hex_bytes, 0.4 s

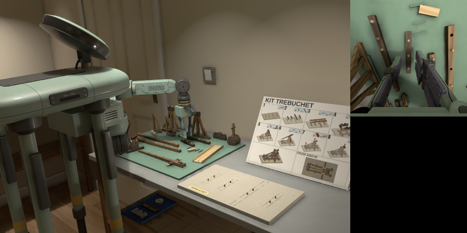R 11 567 1644, 0 100 0, -84 0 -55, 28. Base. Camera 1454, -2 28 96, 100 8 0

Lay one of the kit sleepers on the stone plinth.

8037F1967800800800C36800800800
